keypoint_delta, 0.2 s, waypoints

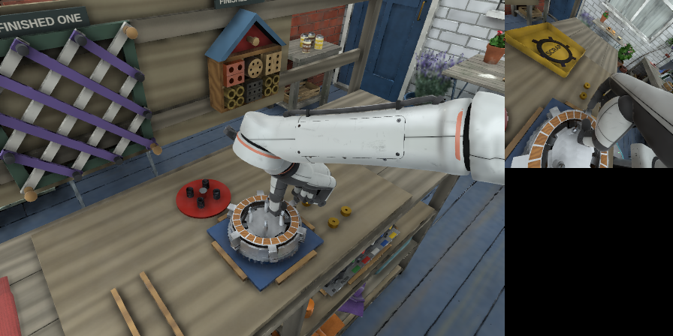R 110 535 522, -3 100 2, 79 1 62, 17, tips 24 37 155, 25 87 158, 9 64 89, -14 61 80, -31 59 73. Base. Camera 614, 2 63 78, 100 -3 0

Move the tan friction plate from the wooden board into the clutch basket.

R500500500512501509488501491t501515494i502487494m500500500r499500499l501499501 B500500500
